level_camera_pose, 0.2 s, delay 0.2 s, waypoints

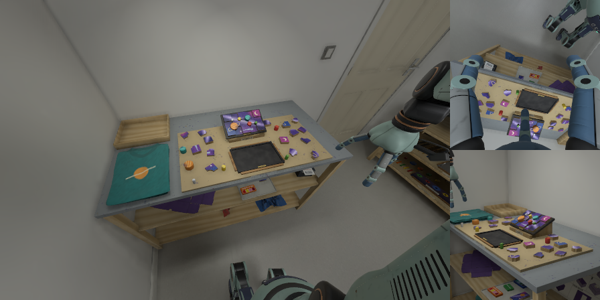R 449 383 298, 0 100 0, -100 0 -6, 142, tips 0 -82 147, 71 41 147, -71 41 147. Base. Camera 678, 0 74 68, 100 0 0
R612596324500600500400500494142t500500500i500500500m500500500 B500500500

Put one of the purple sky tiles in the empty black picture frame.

B556568539
